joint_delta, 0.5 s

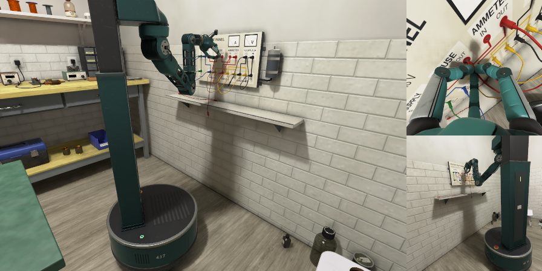R joints -44 45 136 -17 -90 160, 505 283 1116, 79 17 -59, -43 -52 -74, 4, tips 0 -10 149, 9 5 150, -9 5 150. Torso joints 518. Base. Camera -40 -1054 1133, 30 88 -37, 95 -32 1

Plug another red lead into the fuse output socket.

R514497457514541513496t500509495i486492491m514491491
